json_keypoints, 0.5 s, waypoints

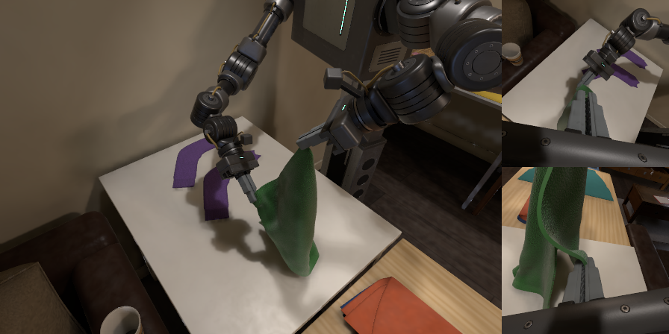R 472 259 1027, -10 85 -52, 85 35 40, 3. L 413 363 1269, 40 -57 -72, -78 -62 6, 4. Base. Camera 702 740 1627, -31 -67 -68, -91 42 0
{"right": {"points": [483.7, 157.1, 1089.3, 461.9, 254.9, 1022.2, 481.1, 262.8, 1031.3]}, "left": {"points": [365.2, 431.4, 1354.4, 403.9, 355.3, 1269.2, 422.3, 370.0, 1267.8]}, "base": [0.0, 0.0, 0.000]}

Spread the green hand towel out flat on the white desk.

{"right": {"points": [528.7, 172.2, 1183.8, 531.9, 280.4, 1131.1, 548.5, 283.5, 1142.3]}, "left": {"points": [360.3, 505.5, 1357.1, 402.2, 425.3, 1277.2, 422.4, 441.0, 1276.1]}}
